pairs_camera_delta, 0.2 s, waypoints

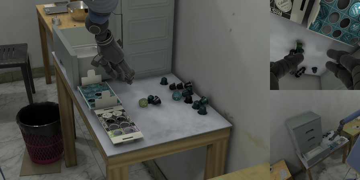R -48 -52 1362, 28 62 74, -68 -41 60, 50, tips 0 -37 177, 15 35 178, -15 36 178. Base. Camera 695, 0 -89 -46

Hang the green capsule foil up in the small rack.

position x=+21 y=+4 z=-1 rotation rx=-11.6 ry=-16.8 rz=-10.6 grip=+1 thumb thumb_x=+0 thumb_y=-1 thumb_z=+0 index index_x=+0 index_y=+0 index_z=+0 middle middle_x=+0 middle_y=+0 middle_z=+0 | base forward=+0 left=+0 turn_left=+0.0
